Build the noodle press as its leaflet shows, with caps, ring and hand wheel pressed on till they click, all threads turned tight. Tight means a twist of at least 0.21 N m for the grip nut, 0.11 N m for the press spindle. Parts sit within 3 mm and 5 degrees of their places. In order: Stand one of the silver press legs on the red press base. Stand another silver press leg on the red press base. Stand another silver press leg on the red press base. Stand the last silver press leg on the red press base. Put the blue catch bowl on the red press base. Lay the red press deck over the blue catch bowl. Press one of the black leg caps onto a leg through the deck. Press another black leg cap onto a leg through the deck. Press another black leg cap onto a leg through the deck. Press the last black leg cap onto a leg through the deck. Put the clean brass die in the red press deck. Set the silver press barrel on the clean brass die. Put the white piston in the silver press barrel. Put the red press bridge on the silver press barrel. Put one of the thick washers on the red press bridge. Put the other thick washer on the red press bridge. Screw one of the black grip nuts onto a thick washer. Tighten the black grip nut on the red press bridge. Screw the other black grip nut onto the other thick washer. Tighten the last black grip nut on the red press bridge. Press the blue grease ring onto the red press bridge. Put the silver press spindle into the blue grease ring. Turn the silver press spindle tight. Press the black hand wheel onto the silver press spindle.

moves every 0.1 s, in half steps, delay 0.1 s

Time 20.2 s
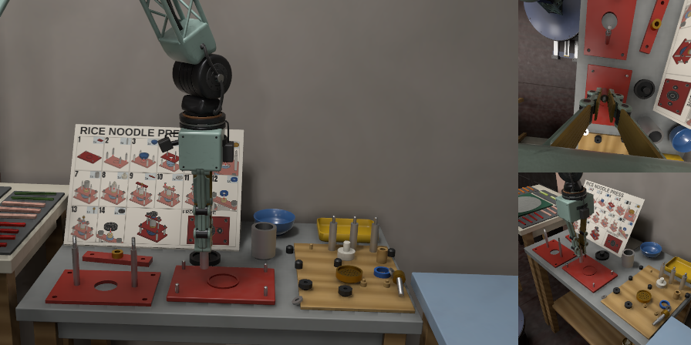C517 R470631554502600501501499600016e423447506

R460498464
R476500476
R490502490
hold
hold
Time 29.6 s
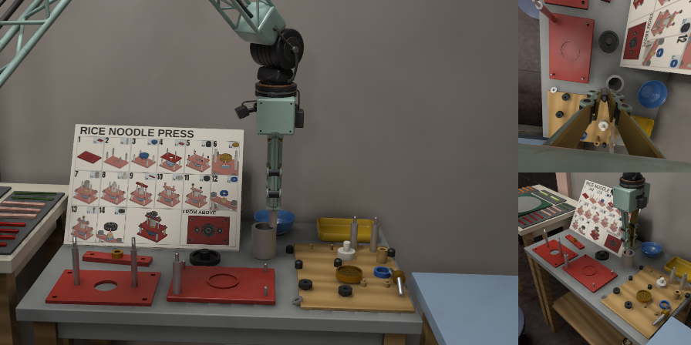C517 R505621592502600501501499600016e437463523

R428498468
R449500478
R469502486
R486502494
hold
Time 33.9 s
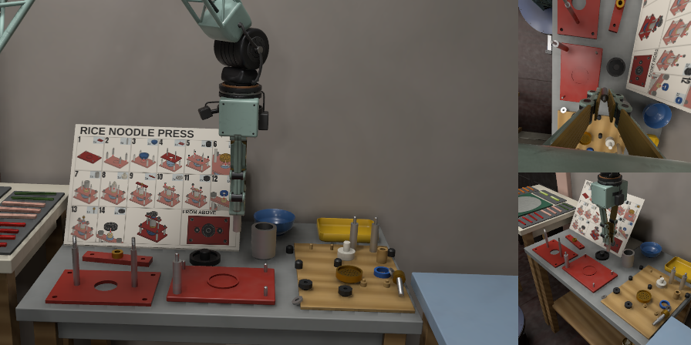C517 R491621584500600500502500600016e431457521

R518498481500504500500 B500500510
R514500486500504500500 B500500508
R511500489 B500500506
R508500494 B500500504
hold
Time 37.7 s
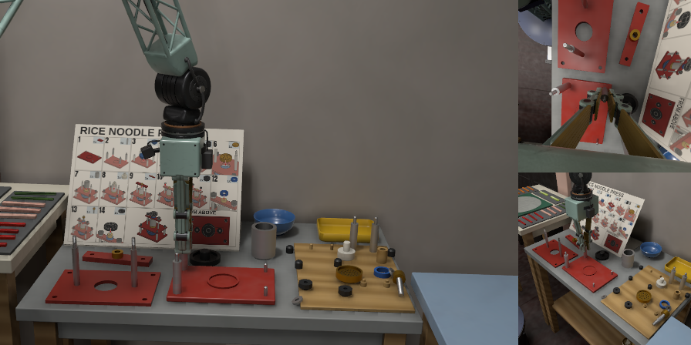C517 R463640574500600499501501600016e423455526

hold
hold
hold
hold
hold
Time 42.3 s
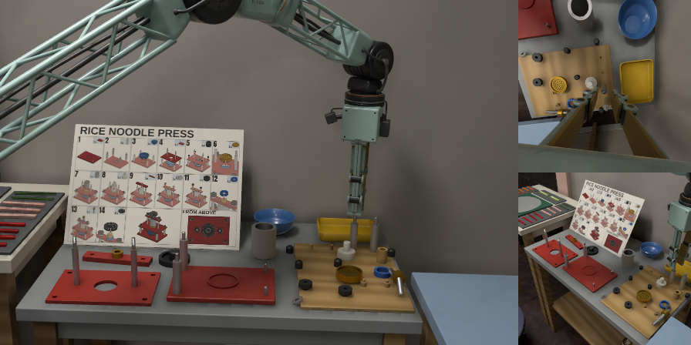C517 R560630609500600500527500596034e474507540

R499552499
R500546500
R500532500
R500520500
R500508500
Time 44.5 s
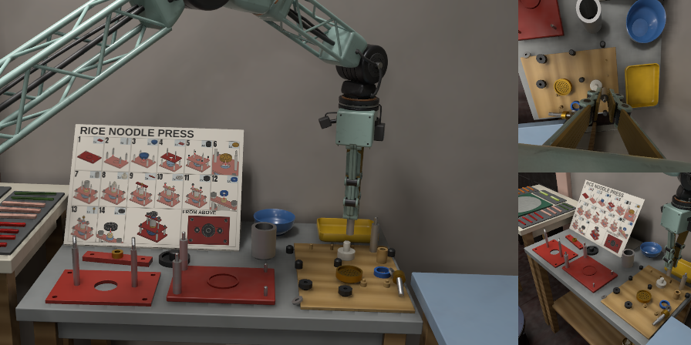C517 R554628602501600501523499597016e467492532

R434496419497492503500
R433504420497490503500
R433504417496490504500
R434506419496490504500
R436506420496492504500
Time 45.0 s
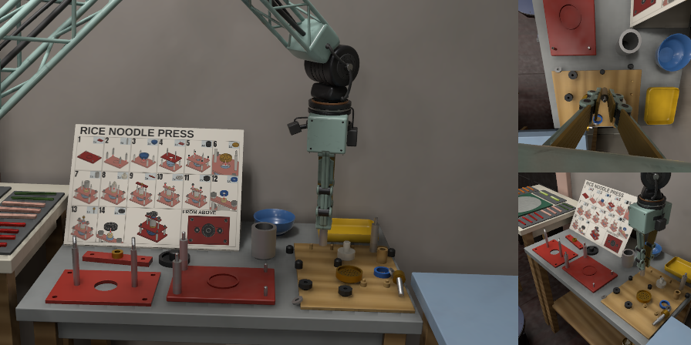C517 R535628579502600502515498599016e456472520

R434506419496492504500
R433506420496490504500
R434506421497490503500
R438504423497490503500
R444504431496492504500
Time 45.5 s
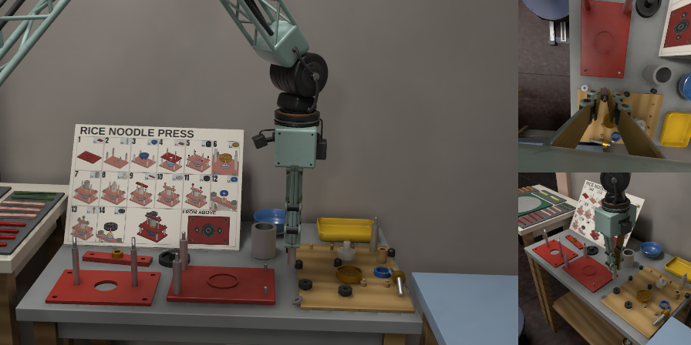C517 R517630558502600502506498600016e447459508

R454504444496494504500
R469504461
R481502476497498503500
R491502489
hold
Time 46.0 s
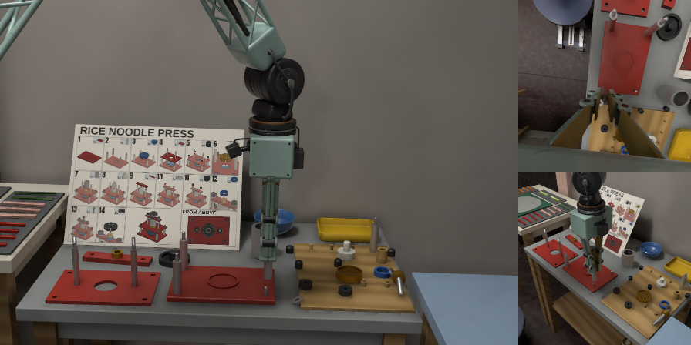C517 R507630546500600500501500600016e444455504

hold
hold
hold
hold
hold
R501512501
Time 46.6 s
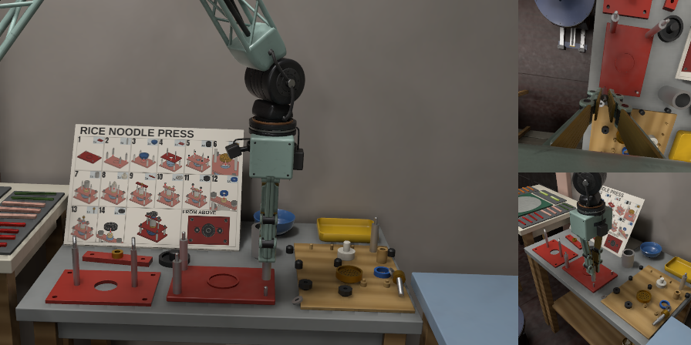C517 R507630546500600500501500600016e444456504

R501524501
R501532501
R500528500
R500524500
R500520500
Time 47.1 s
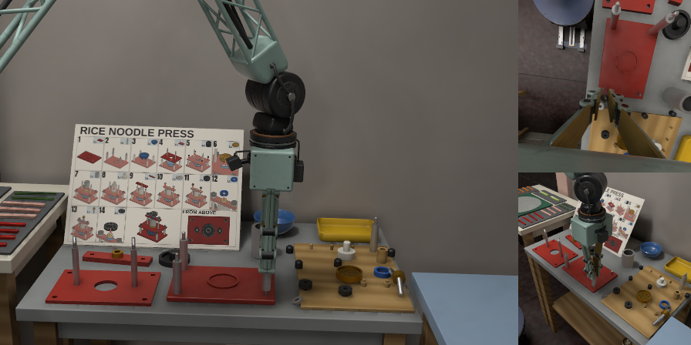C517 R507638546500600500501500600016e448459506

R500516500
R500512500
hold
hold
R500504500500498500514
hold
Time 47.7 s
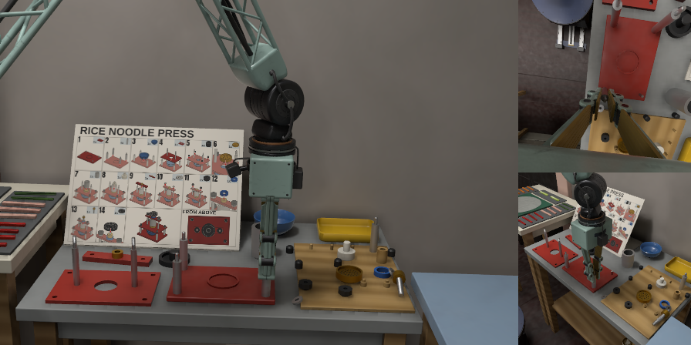C517 R507640546500600500501500600016e449460507

R500504500500500500500
hold
hold
R500498500
hold
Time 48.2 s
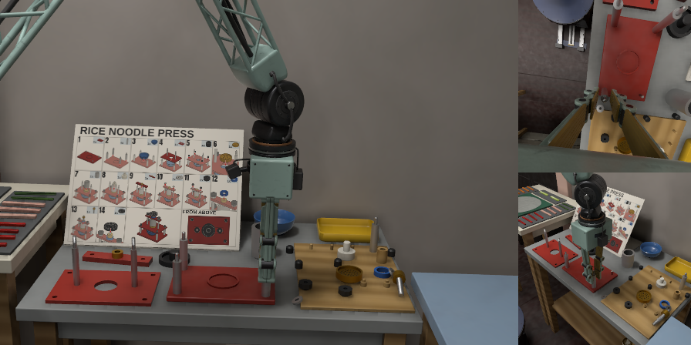C517 R507640546500600500501500600030e449461507

hold
hold
hold
hold
hold
R500482500
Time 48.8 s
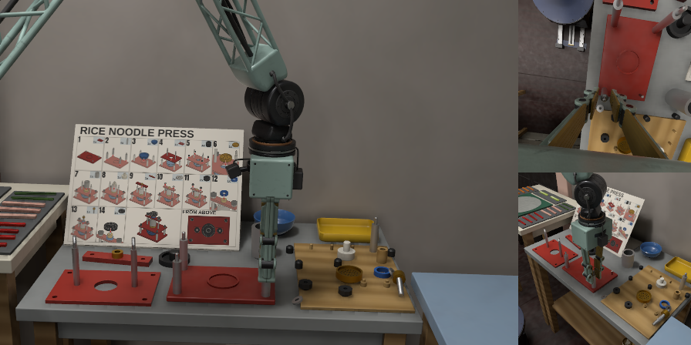C517 R507640546500600500501500600030e449461507

R500460500500500500504
R500440500
R504434504
R521442521
R543458542
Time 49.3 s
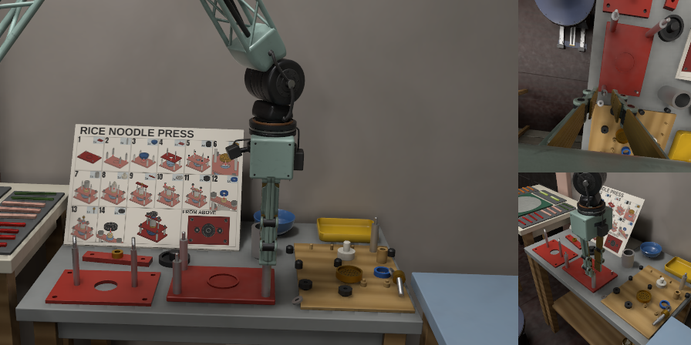C517 R508627547500600500501500600034e442454503

R561480560
R573492571
R577502578
R579506580
R579508580
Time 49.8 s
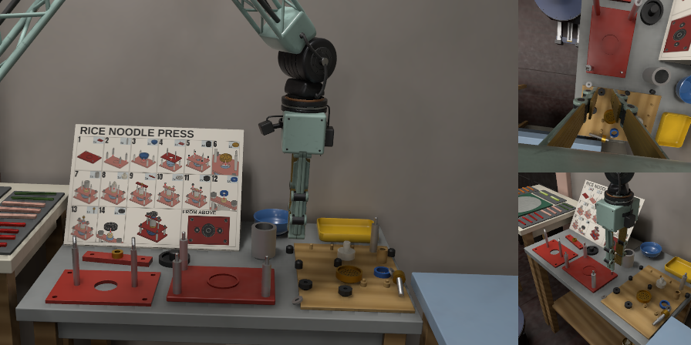C517 R526622564498600499501501600034e453466513

R580508578
R579508577
R580508578
R579508580
R577508578
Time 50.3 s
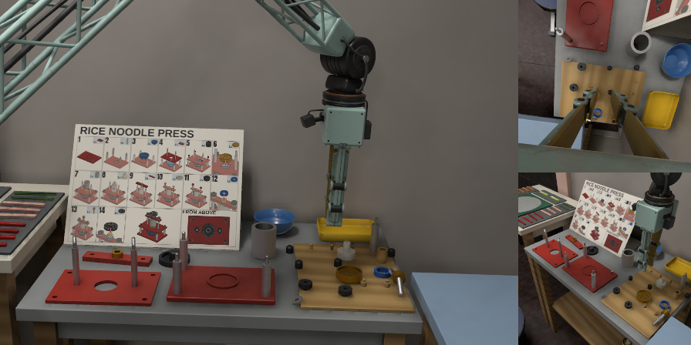C517 R548623585498600498501502600034e467486526

R577508578
R577510578
R569508570
R559508557
R541506541
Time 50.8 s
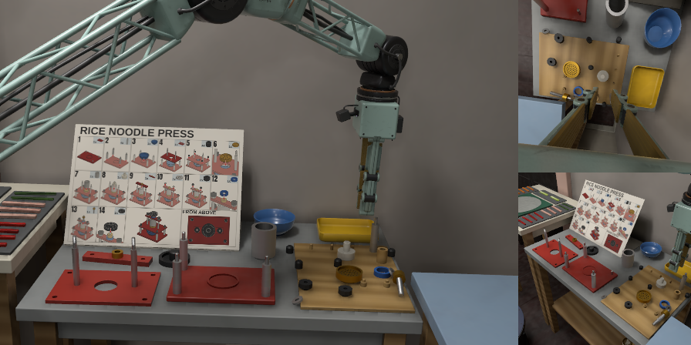C517 R568624605498600498501502600034e479513538

R529506528
R514504514
hold
hold
hold
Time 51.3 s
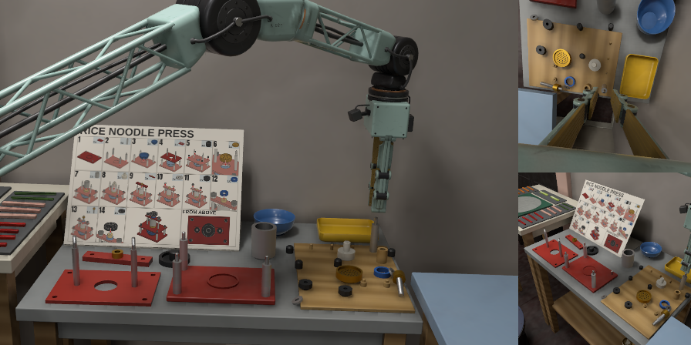C517 R573625610499600499501501600034e481518540

R500502500501500499500
R500500500
hold
hold
hold
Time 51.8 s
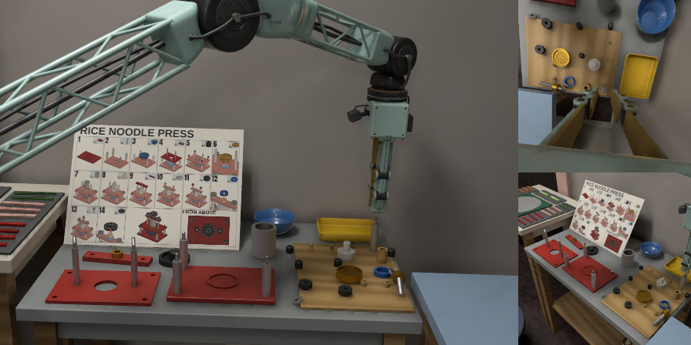C517 R573625610500600500501500600034e480517539

R500512500
R500526497
R500542497
R501550499
R500552500
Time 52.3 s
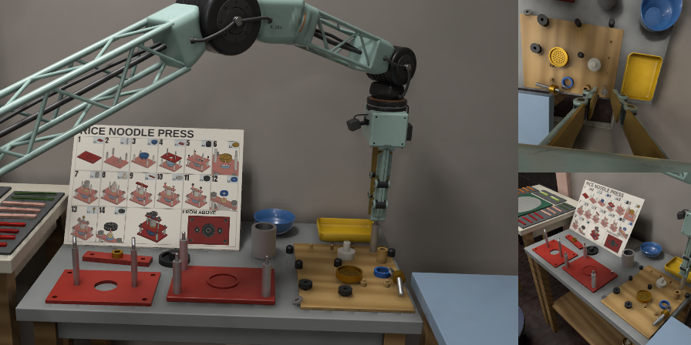C517 R573633609500600500501500600034e482520540

R500548500
R500532500
R500520500
R500508500
hold
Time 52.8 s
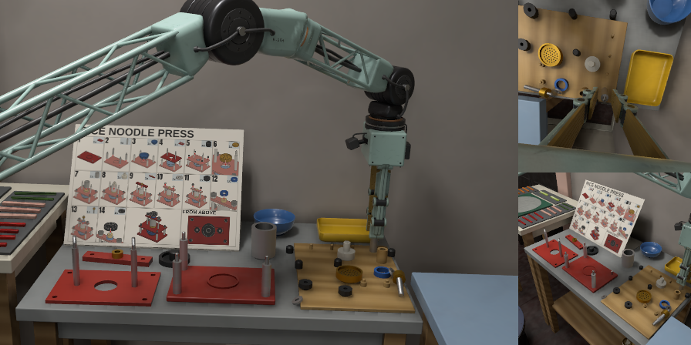C517 R573641609500600500501500600034e483523541

hold
R500500500500500500474
hold
hold
hold
hold
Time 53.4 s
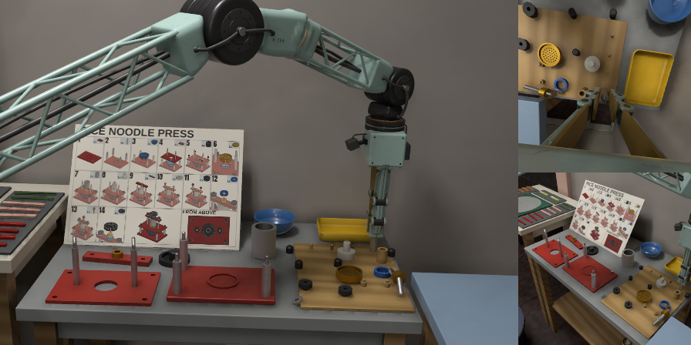C517 R573641609500600500501500600017e483523541

hold
hold
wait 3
R500482500
R497460500
R486440492
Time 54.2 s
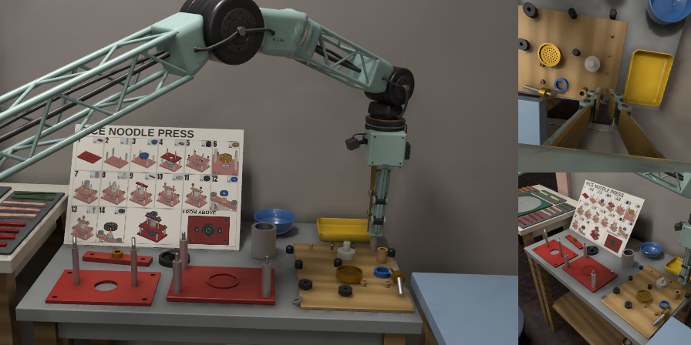C517 R573639609500600500501500600016e482521540

R470438482
R445452468
R422470457
R409488450
R406496447
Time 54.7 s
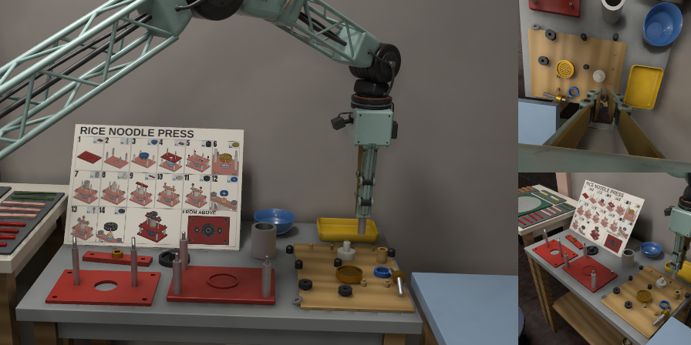C517 R559627601501600501501499600016e469495533

R406504447
R406506447
R406506450
R405506449
R408506449
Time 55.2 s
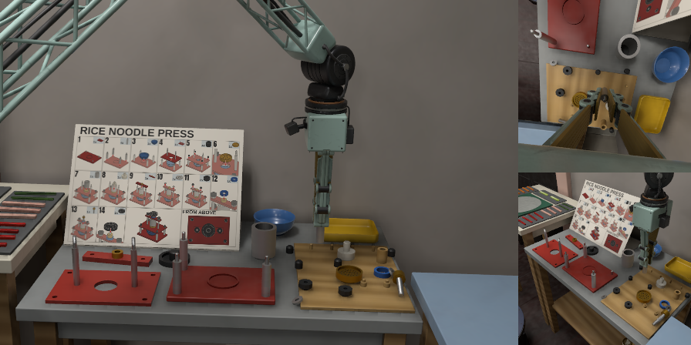C517 R532629587502600501501499600016e454474525

R410506449
R420506455
R432504464
R450506474
R469502483
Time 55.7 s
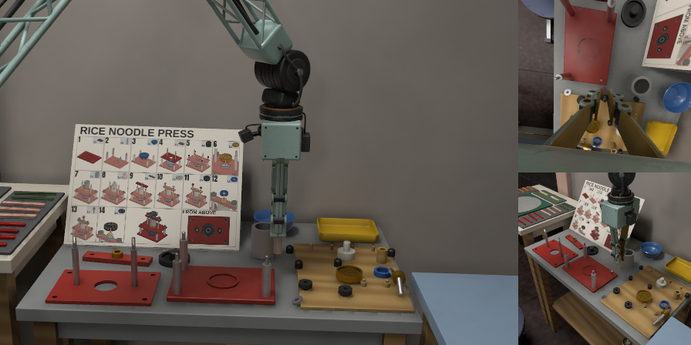C517 R510630575501600501501499600016e444463519

R487502493
R497500500
hold
hold
hold
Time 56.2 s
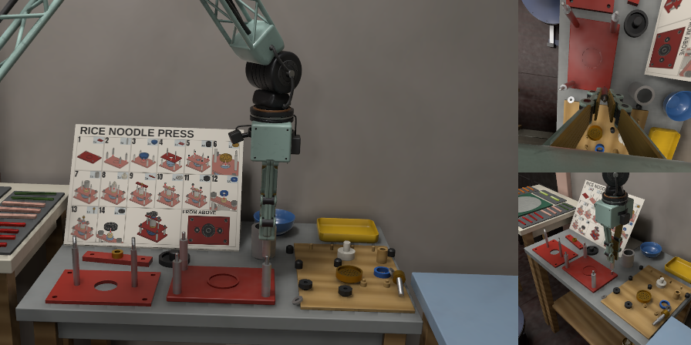C517 R508630574500600500501500600016e444463519

hold
hold
R500514500
R501526499
R501532499
R500526500
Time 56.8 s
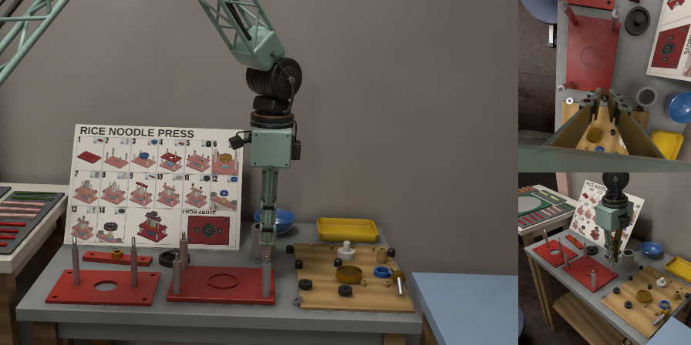C517 R508635573499600500501500600016e446465521

R500524503
R500522500
R500516500
R500510500
hold
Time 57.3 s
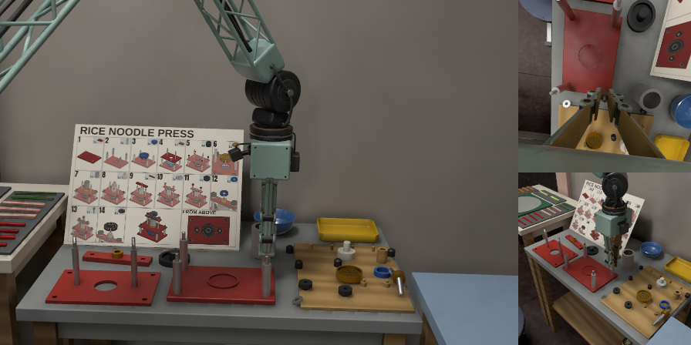C517 R508640573500600500501500600016e448467522

hold
R500504500500500500514
hold
hold
hold
hold
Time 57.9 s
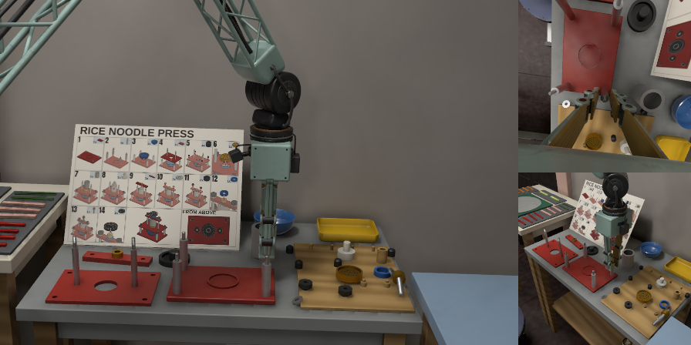C517 R508641573500600500501500600030e448468523

hold
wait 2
R500482500
R500464500500500500540
R500444500500500500540
R500438503500502500540
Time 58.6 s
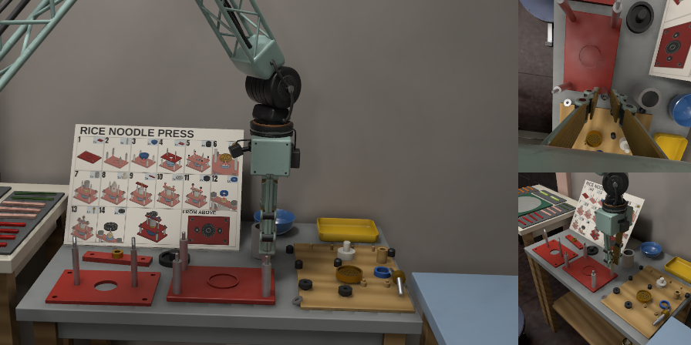C517 R508635573500600500501500600032e445464520

R502444518501508501540
R503462540500514503540
R506484568499522504540
R508498589499530504540
R508512600501534504532
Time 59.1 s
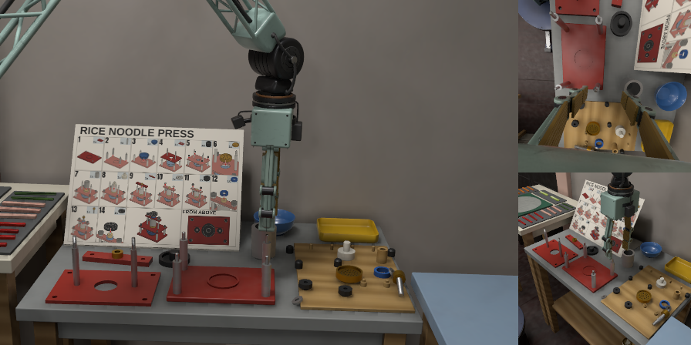C517 R509624584498600500514500599101e443466525

R509518602501534504500
R509518602503534503500
R509520605504536501500
R507518602506536503500
R508520600507534501500
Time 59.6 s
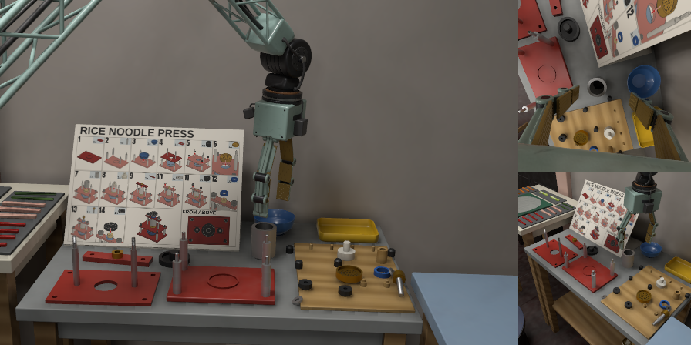C517 R511628612495600501546502589125e448481541

R509526599507532501500
R507530590507530501500
R506536573506524500500
R506538554506518500500
R502536533506512500500
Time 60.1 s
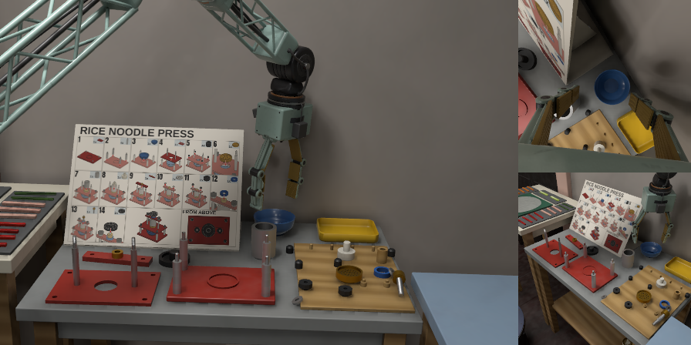C517 R513635635493600504569502573125e451497554

R500530514
R500516503
hold
hold
hold
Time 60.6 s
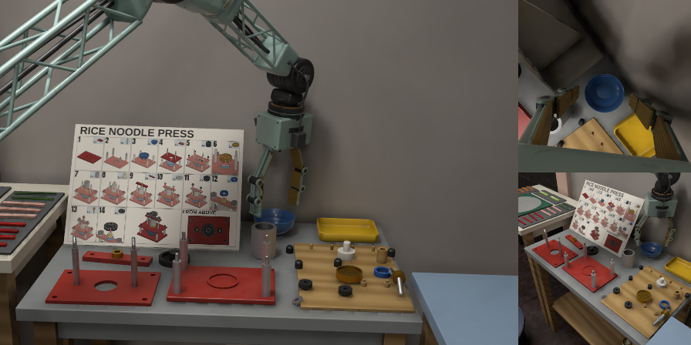C517 R514640638494600506571500570125e452498555

hold
hold
hold
R500516500
R499532501
R500538503
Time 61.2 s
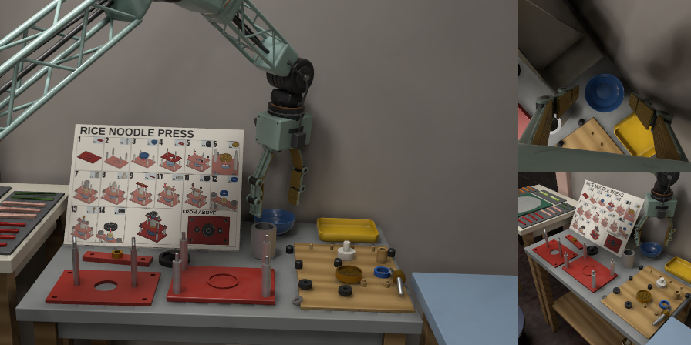C517 R514642638494600506571500570125e453500555

R500526500
R501514499
hold
hold
R500500500500500500477
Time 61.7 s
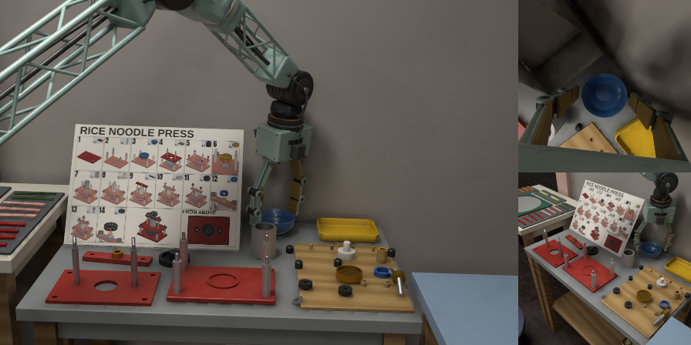C517 R514647638494600506571500570125e453502556

hold
hold
hold
hold
hold
R499482501
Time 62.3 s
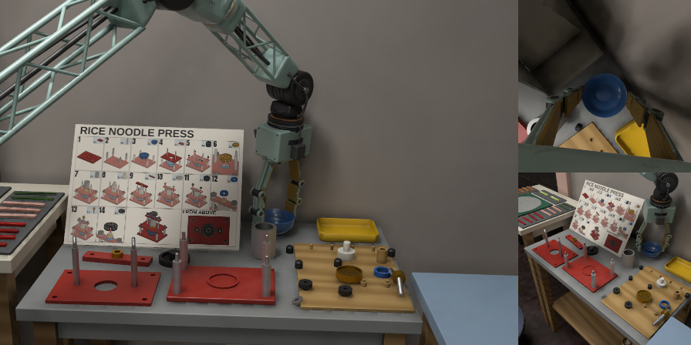C517 R514647638494600506571500570105e454502556

R499460501
R499432499
R501412499
R499398493500498500500
R496402484500496500500
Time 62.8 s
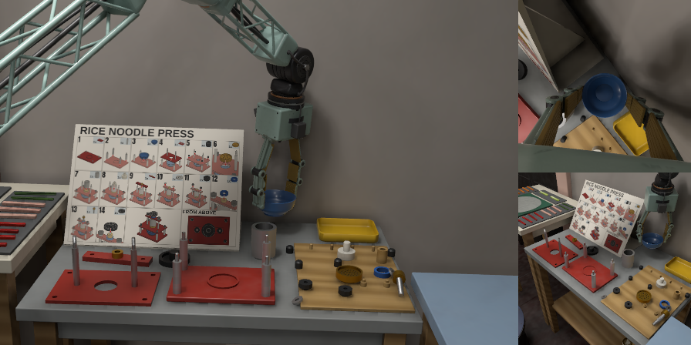C517 R514628638494600507571499571105e449492551

R485420461499490501500
R477444435499482501500
R470474417499476501500
R467498406499472501500
R468516404499472501500
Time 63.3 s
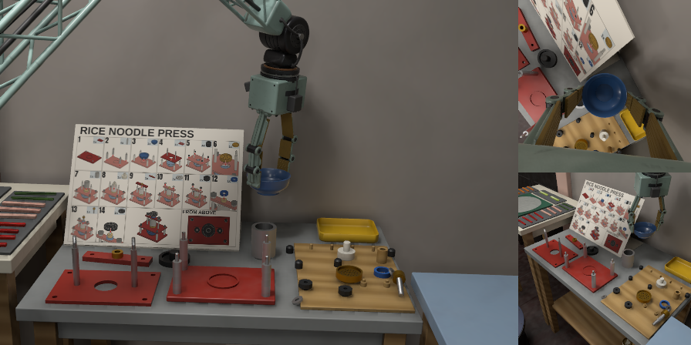C517 R507616620494600506557498582105e443475538

R468520401497472503500
R467522403496472501500
R467524403496472501500
R465522404496474501500
R465522404494474503500
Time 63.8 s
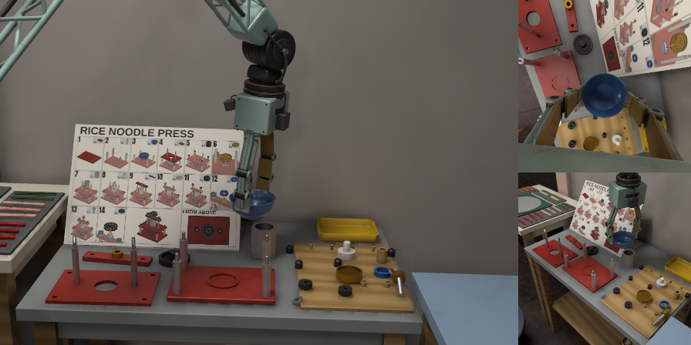C517 R497622593493600505534498594105e439463525

R467522403494472503500
R468524404496472501500
R468528407496474501500
R471530413496476501500
R477536430496480501500
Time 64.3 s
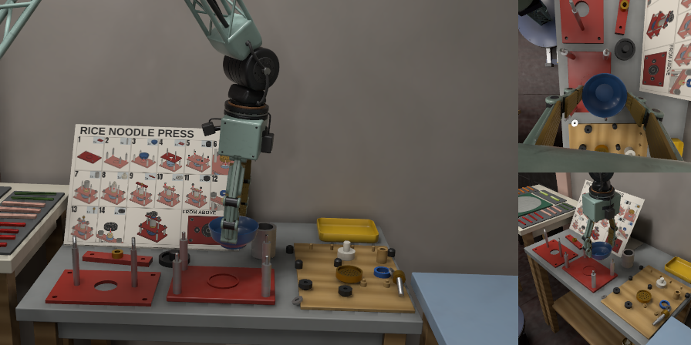C517 R488630568492600502509498600105e437456515

R483540449496484501500
R490536470
R496526487496496501500
R499514496
hold
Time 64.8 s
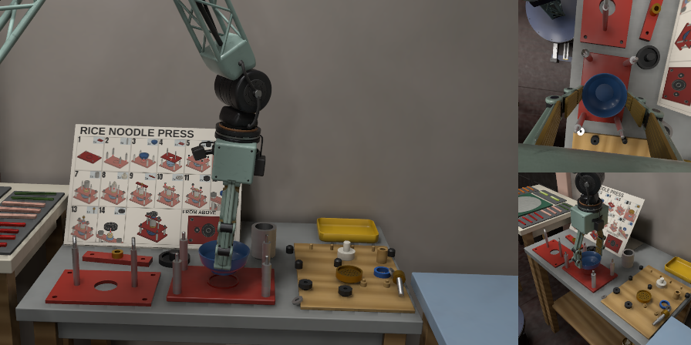C517 R486638560491600500501500600105e440458515

hold
hold
hold
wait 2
R500512500
R499524501
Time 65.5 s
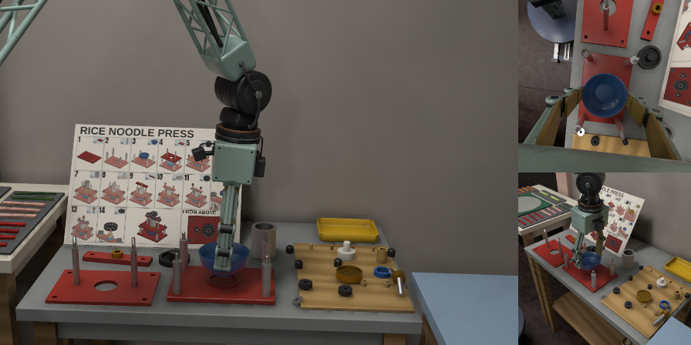C517 R485638560491600500501500600105e440459515

R500526503
R500520500
R501514499
R500510500
R500504500
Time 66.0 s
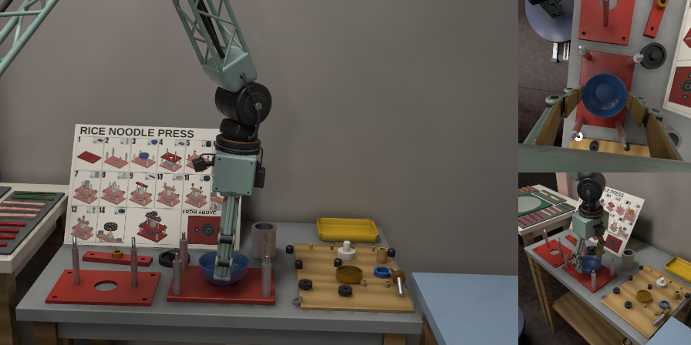C517 R486644560491600500501500600105e443462518

hold
hold
R500504500501500501516
hold
hold
hold
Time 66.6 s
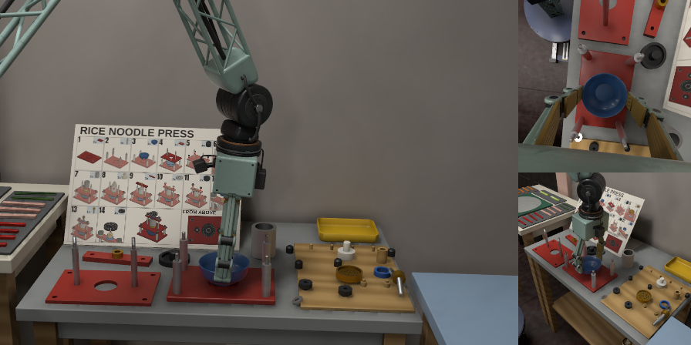C517 R486644560490600500501500600119e443462518

R499498499
hold
hold
hold
R500482500500500500537
R497460500
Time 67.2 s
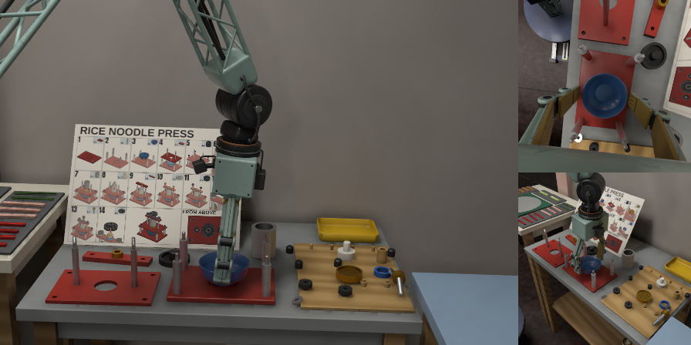C517 R485644560490600500501500600121e442461517

R483436497
R463428498499500499500
R435436495499500496500
R412456492
R399476488500498497500
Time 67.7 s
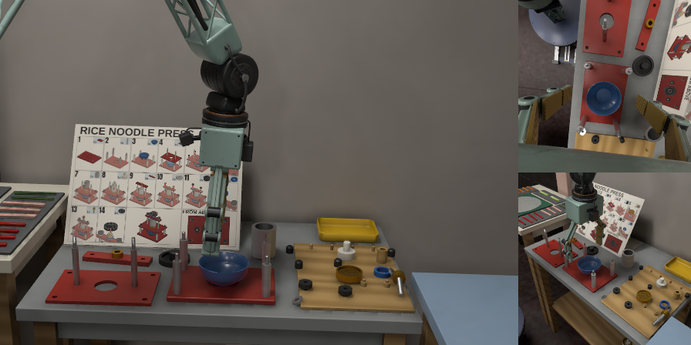C517 R475628559493600500501500600158e426448510

R397488488500498497500
R394496488499500499500
R392498490499500499500
R392498490500498500500
R398498490500498500500
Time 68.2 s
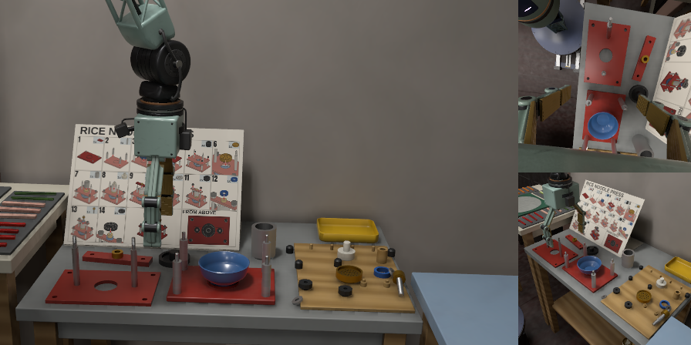C517 R446625556499600500500500600158e406440506

R409500490
R424498492499500501500
R449500495
R466500497
R483502497
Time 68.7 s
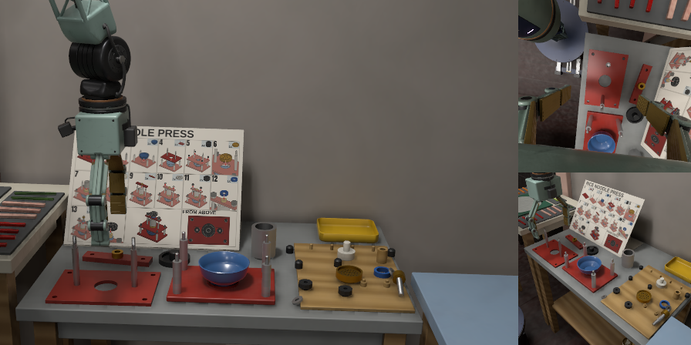C517 R426624555502600500500500600158e395436505

hold
hold
hold
hold
hold
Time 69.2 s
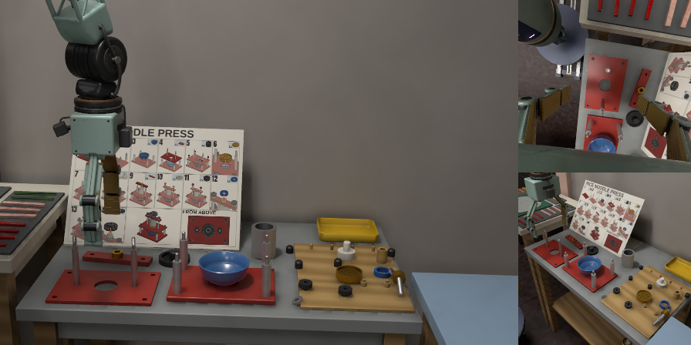C517 R424624554500600500499500600158e395436505

hold
R499518501
R499538501
R499558501
R497568500
